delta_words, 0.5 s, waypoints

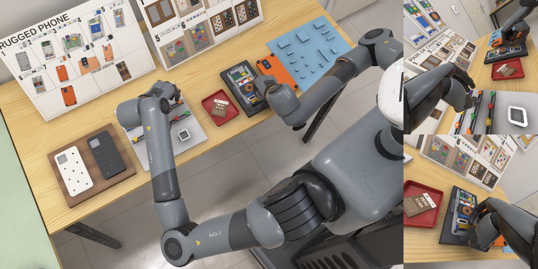R 157 1110 584, -3 100 2, -13 -2 99, 0, tips 17 35 107, 25 54 109, 6 44 68, -13 41 61. L -127 1043 533, 12 98 14, -38 17 -91, 21, tips 17 -28 123, 25 -66 125, 6 -65 125, -14 -66 121. Base. Camera 1147, -3 93 38, 100 3 0

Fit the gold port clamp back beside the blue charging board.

R left 1 down 12 away 1 cw 1 tipleft 1 open 1t500503499i500497498m500500500r500500500 L open 1t500500500i500500500m500500500r500500500 B500500500
